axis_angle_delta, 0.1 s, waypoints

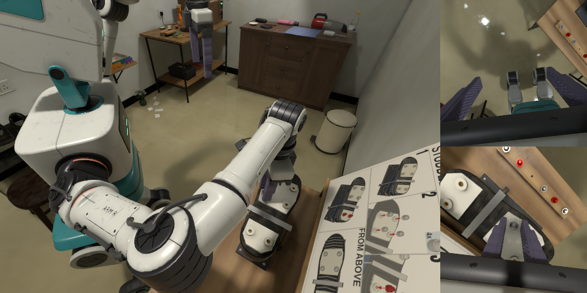R 484 -323 170, 0 0 -100, 30 95 0, 28. L 433 81 387, 0 0 -100, 0 -100 0, 128. Base. Camera 251 -575 660, 25 67 -70, 93 -36 0

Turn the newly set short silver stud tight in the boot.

right position: 0.1 0.0 0.0; rotation: 0.01 0.00 1.00 39.3
left position: 0.0 0.0 0.0
base: 0.0 0.0 0.0
